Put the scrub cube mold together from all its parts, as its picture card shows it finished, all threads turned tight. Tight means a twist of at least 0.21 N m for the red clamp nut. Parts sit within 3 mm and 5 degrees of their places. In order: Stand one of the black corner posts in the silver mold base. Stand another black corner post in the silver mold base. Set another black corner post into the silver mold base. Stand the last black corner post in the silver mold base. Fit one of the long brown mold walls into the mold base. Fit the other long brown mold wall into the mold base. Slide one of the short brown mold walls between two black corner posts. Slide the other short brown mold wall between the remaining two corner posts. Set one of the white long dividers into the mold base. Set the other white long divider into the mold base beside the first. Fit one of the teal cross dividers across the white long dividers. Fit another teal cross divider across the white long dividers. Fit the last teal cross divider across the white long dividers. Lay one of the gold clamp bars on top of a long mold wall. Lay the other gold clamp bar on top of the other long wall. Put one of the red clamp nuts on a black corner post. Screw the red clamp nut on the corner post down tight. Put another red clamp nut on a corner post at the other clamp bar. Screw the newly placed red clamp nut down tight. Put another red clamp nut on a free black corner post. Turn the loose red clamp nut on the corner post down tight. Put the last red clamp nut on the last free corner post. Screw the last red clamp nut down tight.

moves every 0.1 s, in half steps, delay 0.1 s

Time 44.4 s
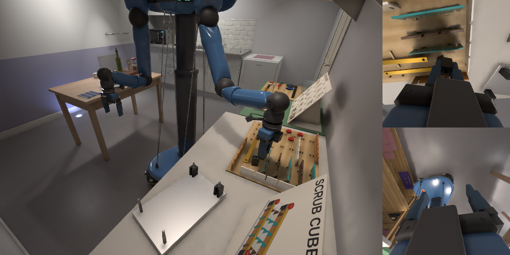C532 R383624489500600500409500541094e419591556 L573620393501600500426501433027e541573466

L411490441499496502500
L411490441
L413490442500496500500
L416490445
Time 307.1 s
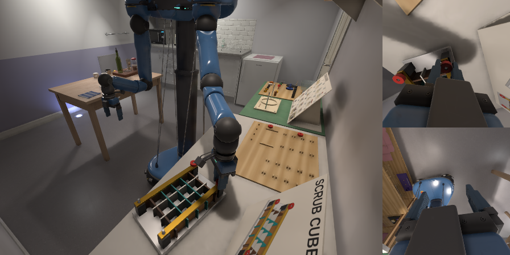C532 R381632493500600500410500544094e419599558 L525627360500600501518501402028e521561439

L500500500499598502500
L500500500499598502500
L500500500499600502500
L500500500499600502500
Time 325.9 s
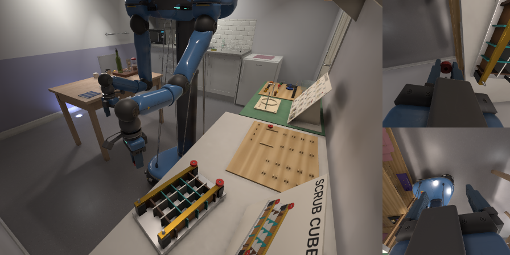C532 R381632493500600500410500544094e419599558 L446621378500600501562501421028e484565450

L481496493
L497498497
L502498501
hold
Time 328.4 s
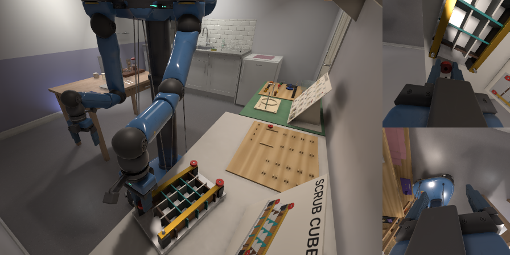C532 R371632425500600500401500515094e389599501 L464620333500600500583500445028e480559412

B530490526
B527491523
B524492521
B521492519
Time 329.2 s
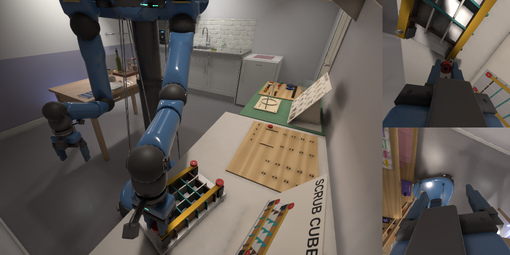C532 R373632397500600500400500503094e381599474 L477620317500600500590500456028e483559397

hold
hold
hold
hold
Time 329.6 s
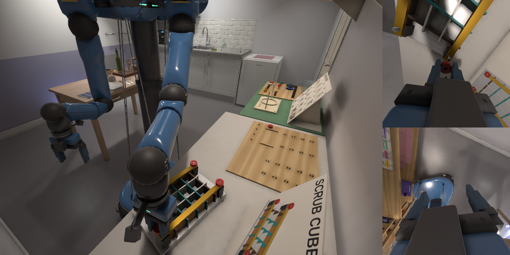C532 R374632396500600500400500502094e381599471 L478620316500600500590500456028e483559396

hold
hold
hold
hold
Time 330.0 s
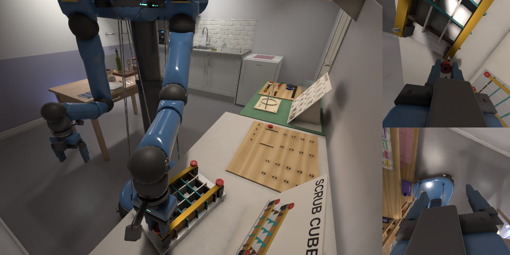C532 R374632396500600500400500502094e381599471 L478620316500600500590500456028e483559396

hold
L507498504
L511498505500498500500
L511498505
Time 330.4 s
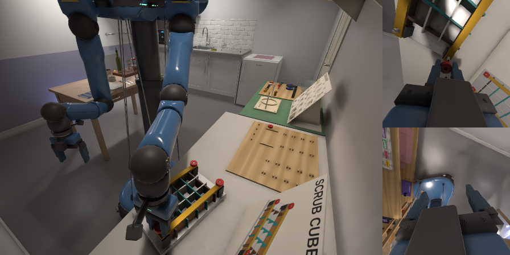C532 R374632396500600500400500502094e381599471 L479620317500600500590500456028e484559396

L507498504
hold
hold
L500498500
hold
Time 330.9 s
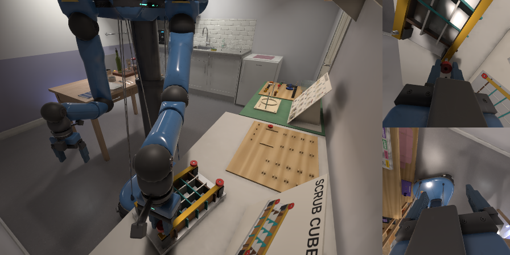C532 R374632396500600500400500502094e381599471 L480620318500600500590500457028e484561397

hold
L501504502499498502500
L501508502
L501510502
L500510500
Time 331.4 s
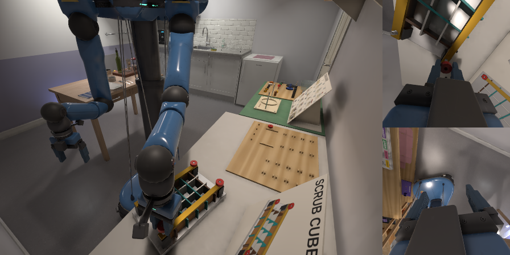C532 R374632396500600500400500502094e381599471 L480621318499600500591500458028e485561398

L500510500
L500506500
L499506502
L499508502
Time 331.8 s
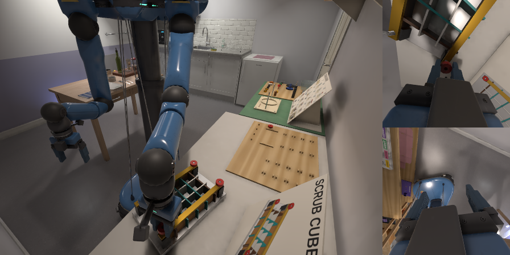C532 R374632396500600500400500502094e381599471 L480623318499600500591500458028e485561398

L500510500
L500510500
L500508500
L500506500
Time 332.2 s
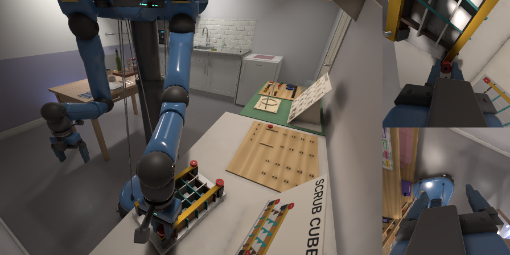C532 R374632396500600500400500502094e381599471 L480625318499600500591500458028e485561398

hold
L500500500
hold
hold
L500500500500544500500
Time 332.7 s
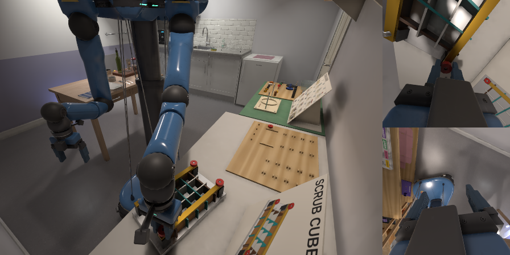C532 R374632396500600500400500502094e381599471 L480626318499600500591500458028e485560397

L500500500500588500500
L500500500500602500500
L499500502500602500500
L499500502500602500500
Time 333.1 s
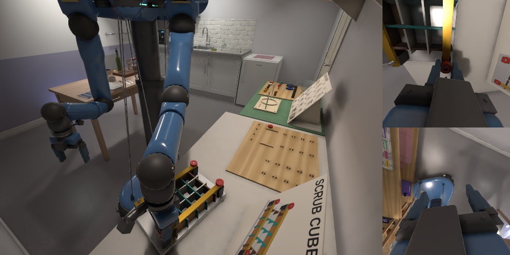C532 R374632396500600500400500502094e381599471 L480626318499600500549500413028e485560397

L499500502500602500500
L499500502498602499500
L499500502498602501500
L499500502499602502500
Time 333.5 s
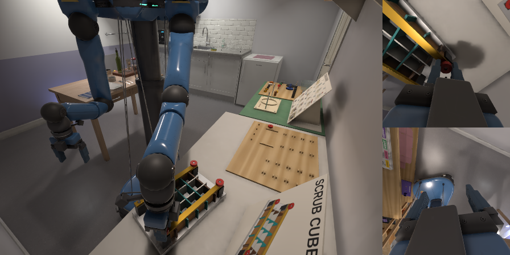C532 R374632396500600500400500502094e381599471 L480626317500600500474500403028e485560397

L499500504500604500500
L499500504498604499500
L499500504499602502500
L499500504500602500500
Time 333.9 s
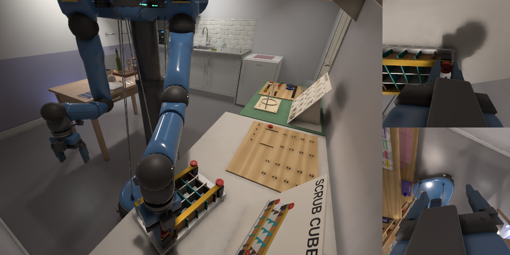C532 R374632395500600500400500502094e381599471 L480626317500600500413500450028e485560397

L501502504500602500500
L501502504500602500500
L501502504500602500500
L501502504500604500500
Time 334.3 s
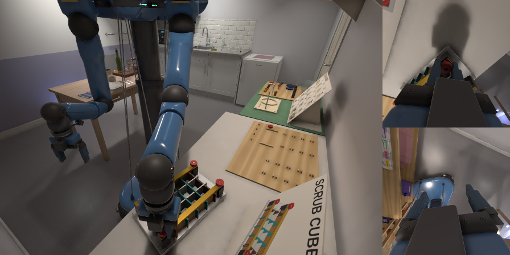C532 R374632396500600500400500502094e381599471 L480626317500600500403500526028e485560397

L501502504500604500500
L503502505500602500500
L503502505500602500500
L503502505500602500500
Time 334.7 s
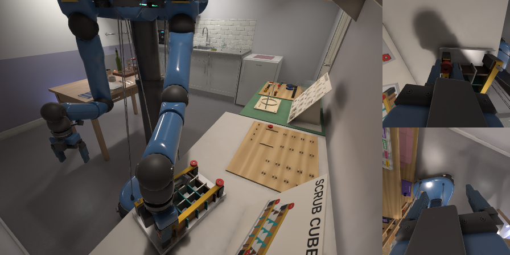C532 R374632396500600500400500502094e381599471 L480626317499600500450500587028e485560397

L503502503500602500500
L503502503500602500500
L503502503498602499500
L503502503498602501500
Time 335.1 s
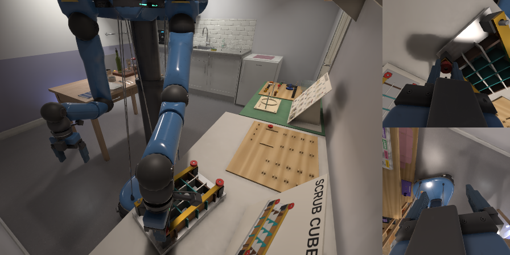C532 R374632396500600500400500502094e381599471 L480626318500600500525500597028e485560397

L503502503499602502500
L504502501498602499500
L502502501498600499500
L502502501500578500500
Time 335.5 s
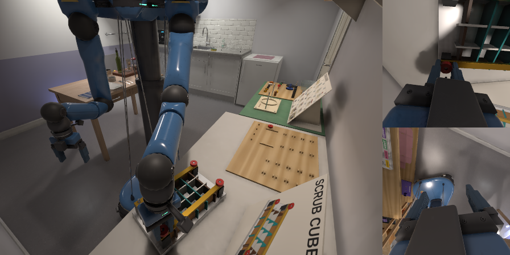C532 R374632396500600500400500502094e381599471 L480626318500600500586500551028e485560397

L502502501500554500510
L502502501500528500508
hold
hold
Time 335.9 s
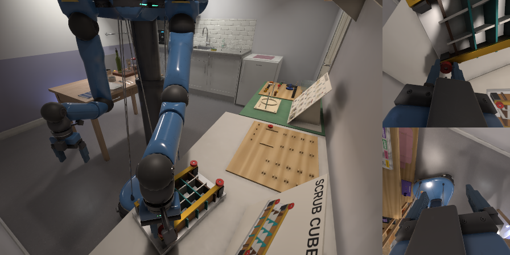C532 R374632396500600500400500502094e381599471 L480626318500600500598500519037e485560397

L500498500499492502500
L500498500500454500500
L500498500500414500500
L500498500500396500500
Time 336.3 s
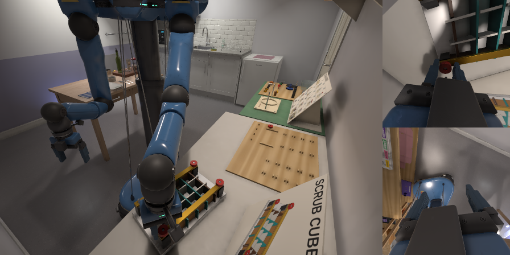C532 R374632396500600500400500502094e381599471 L480627318499600500591500542036e485560397

L502500501500392500500
L500500500500392500500
L499500502502392501500
L499500502502392501500
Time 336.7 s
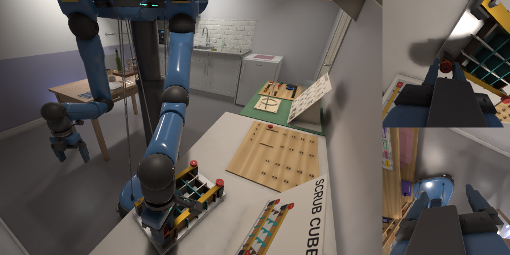C532 R374632396500600500400500502094e381599471 L480626318499600500531501595036e485561397

L500498500502392501500
L500498500500392500500
L500500500500392500500
L499500502502392501500
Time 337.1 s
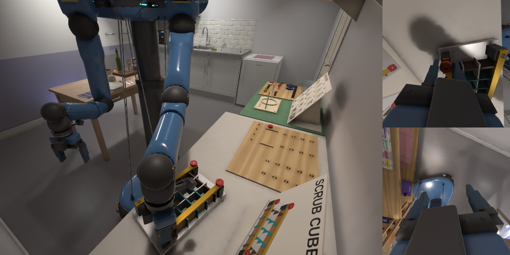C532 R374632396500600500400500502094e381599471 L480626318499600500451500587036e485561397

L500498500502392501500
L500500500502392501500
L500500500500392500500
L500498500500392500500
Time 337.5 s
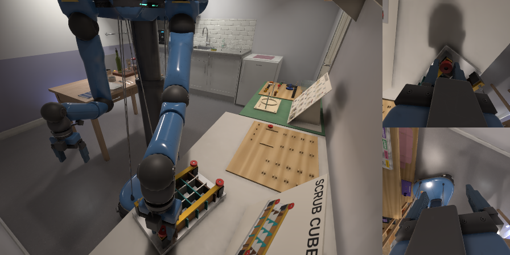C532 R374632396500600500400500502094e381599471 L480627318499600500403499523036e485560397

L499498502502392501500
L499500502502392501500
L500500500500392500500
L500500500500392500500
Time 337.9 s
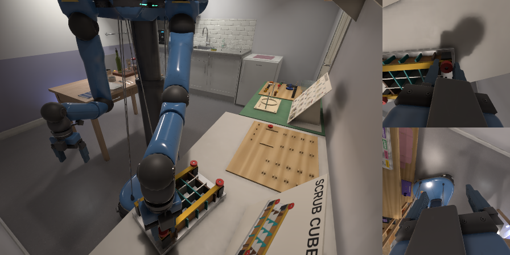C532 R374632396500600500400500502094e381599471 L480626318499600500412499453036e485560397

L500500500502392501500
L500500500502394501500
L500498500500396500500
L500498500500418500500
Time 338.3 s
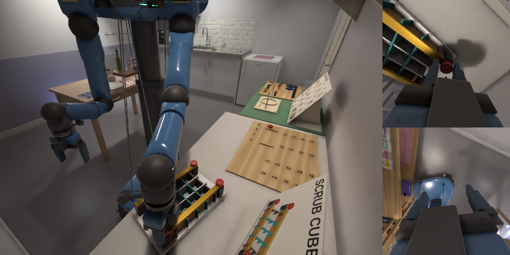C532 R374632396500600500400500502094e381599471 L480627318499600500483500401036e485560397

L500500500500446500500
L500500500500472500500
hold
hold
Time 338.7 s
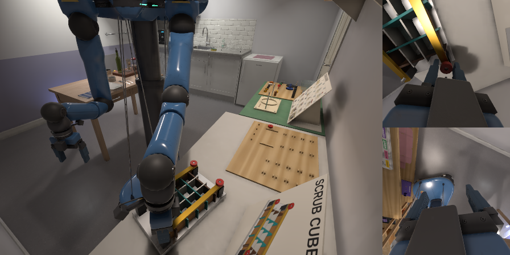C532 R374632396500600500400500502094e381599471 L480627318499600500519500402036e485560397

L500498500500500500464
hold
hold
hold
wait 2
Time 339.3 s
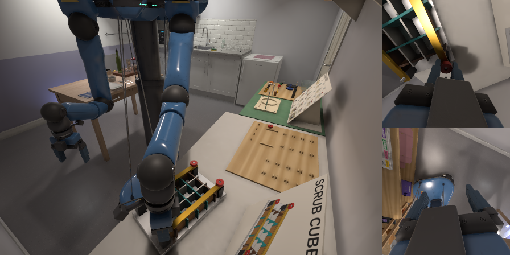C532 R374632396500600500400500502094e381599471 L480626318499600500519500402028e485560397

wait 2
L499500502500546500500
L499500502500592500500
L499500502500608500500
L501500502498608499500
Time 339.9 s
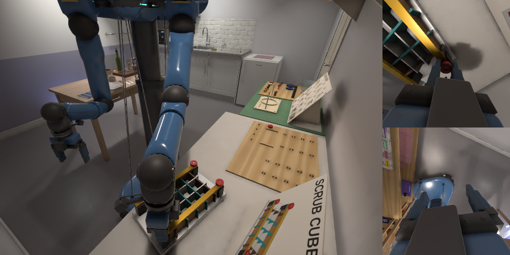C532 R374632396500600500400500502094e381599471 L480626317499600500485500401028e485560397

L501500502498608499500
L499500502498608499500
L499500502498608499500
L501500504500608500500
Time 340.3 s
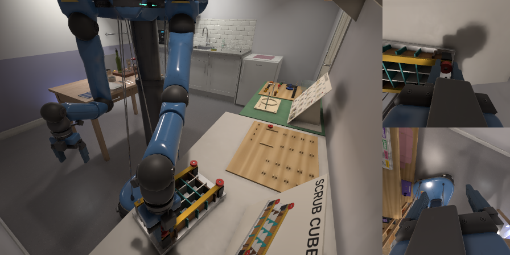C532 R374632396500600500400500502094e381599471 L480626317500600500417500444028e485560397

L501500504500608500500
L501500504500610500500
L501500504500608500500
L501500504500608500500
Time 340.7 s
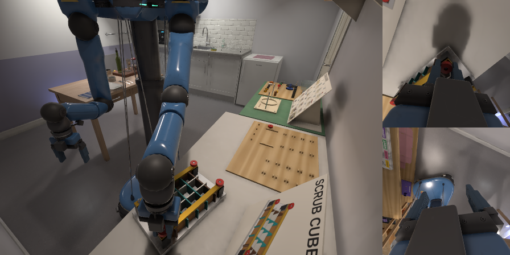C532 R374632395500600500400500502094e381599471 L480627317500600500403500523028e485560397

L501500502500608500500
L501500502499608502500
L501500502498608501500
L501500502498608499500
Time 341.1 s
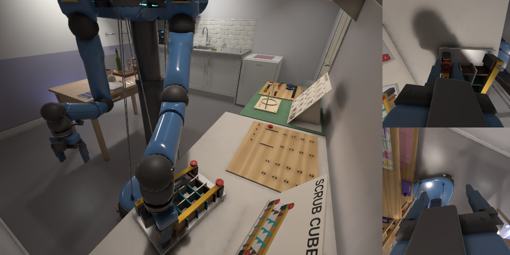C532 R374632396500600500400500502094e381599471 L480627317499600500451499587028e485560397

L501500502500608500500
L501500502498608499500
L501500502498608499500
L501500502498608499500
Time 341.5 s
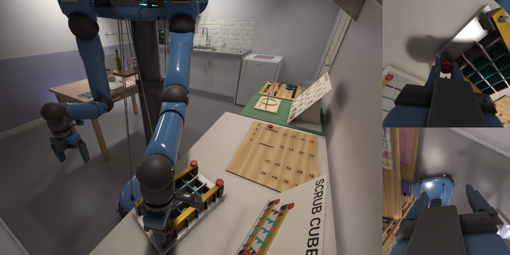C532 R374632396500600500400500502094e381599471 L480627318499600500530500595028e485560397

L501500502498608499500
L501500502498604499500
L501500502498582501500
L501500502499556502510
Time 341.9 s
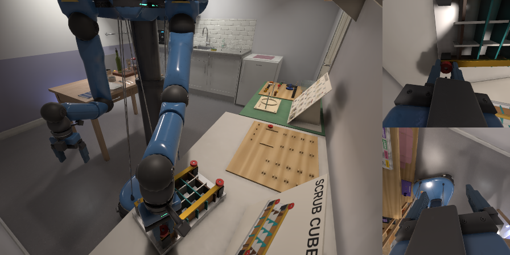C532 R374632396500600500400500502094e381599471 L480627318500600500590500544028e485560397

L501500502500528500508
hold
hold
hold
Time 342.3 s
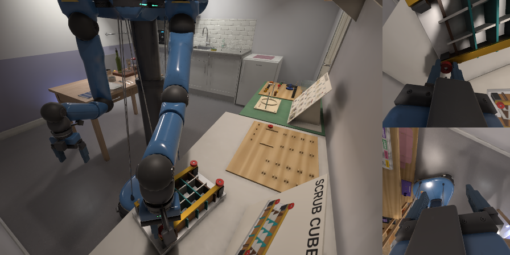C532 R374632396500600500400500502094e381599471 L480627318500600500598500519033e485560397

hold
L500500500500492500500
L500500500500454500500
L500498500500414500500
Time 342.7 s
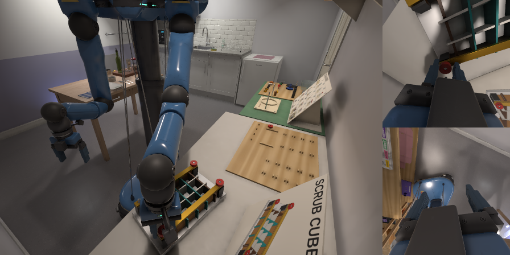C532 R374632396500600500400500502094e381599471 L480627318500600500598500521036e485560397

L500498500500396500500
L500500500500392500500
L500500500500392500500
L500498500502392501500
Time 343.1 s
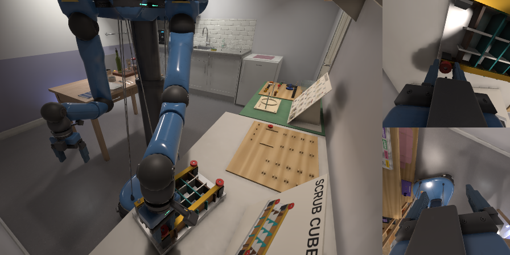C532 R374632396500600500400500502094e381599471 L480627318500600500559500581036e485561397

L500498500502392501500
L500500500500392500500
L500500500500392500500
L499498502500392500500
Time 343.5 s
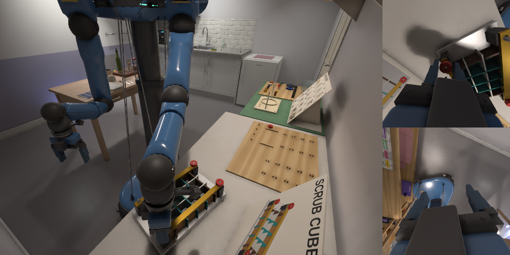C532 R374632396500600500400500502094e381599471 L480627318499600500481500598036e485560397

L499498502500392500500
L500500500502392501500
L500500500502392501500
L500500500500392500500
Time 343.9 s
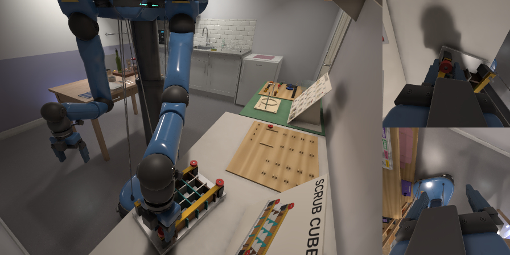C532 R374632396500600500400500502094e381599471 L480627318499600500415499552036e485560397

L500500500500392500500
L500498500500392500500
L500498500500392500500
L499500502502392501500
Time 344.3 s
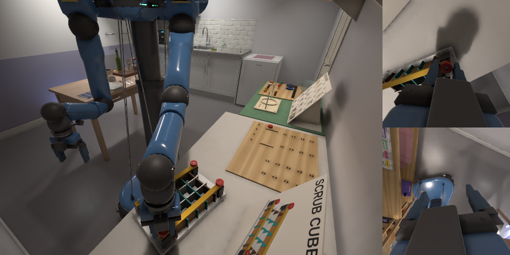C532 R374632396500600500400500502094e381599471 L480627318500600500404500473036e485560397

L499500502502392501500
L500498500500392500500
L500498500500392500500
L500500500500396500500
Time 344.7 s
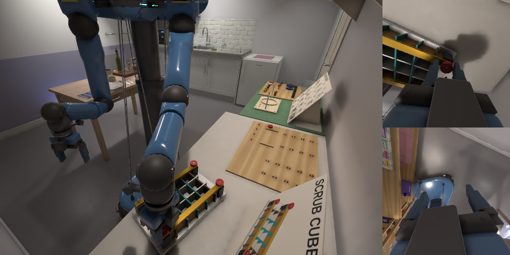C532 R374632396500600500400500502094e381599471 L480627318500600500455500411036e485560397

L500500500500418500500
L500500500500446500500
L500500500500472500500
hold
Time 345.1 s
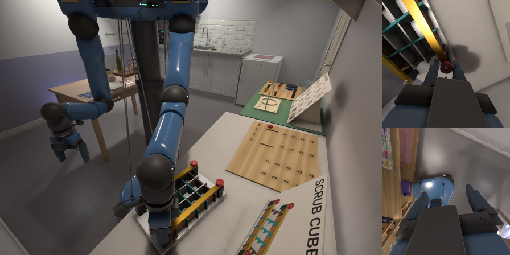C532 R374632396500600500400500502094e381599471 L480627318499600500515500401036e485560397

hold
L500498500500500500464
hold
hold
hold
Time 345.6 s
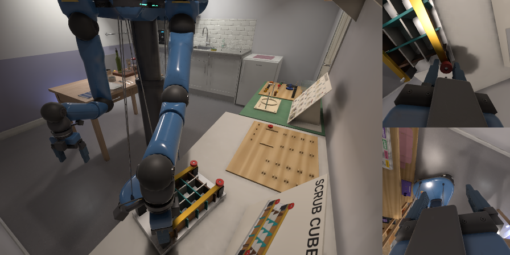C532 R374632396500600500400500502094e381599471 L480627318499600500519500402036e485560397

hold
hold
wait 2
L501500502500546500500
L501500502500592500500
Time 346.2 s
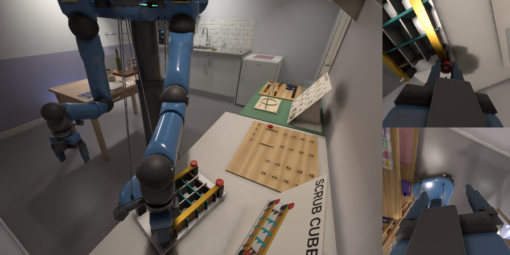C532 R374632396500600500400500502094e381599471 L480627318500600500519500402028e485560397

L501500502500608500500
L499500502500610500500
L499500502500608500500
L501500502498608499500
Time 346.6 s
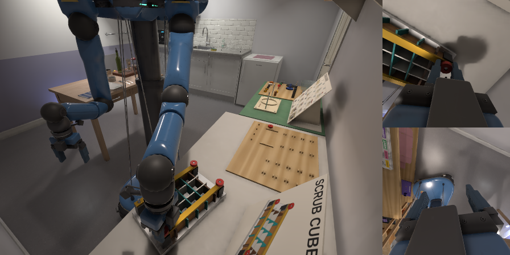C532 R374632396500600500400500502094e381599471 L480627317500600500447500415028e485560397

L501500502498608501500
L501500502499608502500
L501500502500608500500
L501500502500608500500
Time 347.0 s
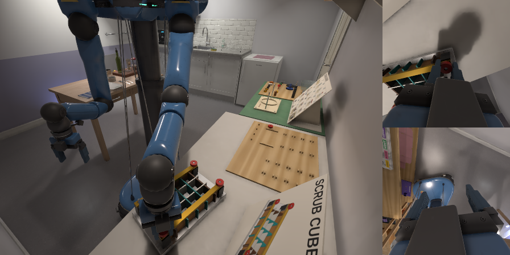C532 R374632396500600500400500502094e381599471 L480627317500600500402500482028e485560397

L501500502499610502500
L501500502499608502500
L501500502500608500500
L501500502500608500500
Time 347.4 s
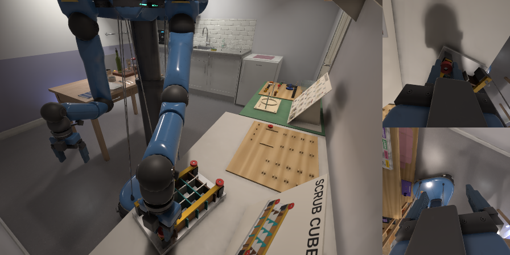C532 R374632396500600500400500502094e381599471 L480627317499600500420500560028e485560397

L501500502500608500500
L501500502499610502500
L501500502498608501500
L501500502498608499500
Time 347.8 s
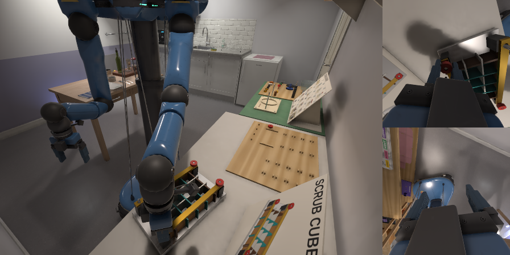C532 R374632396500600500400500502094e381599471 L480627317499600500490500599028e485560397

L501500502498610499500
L501500502498608499500
L501500502498608499500
L501500502498604499500
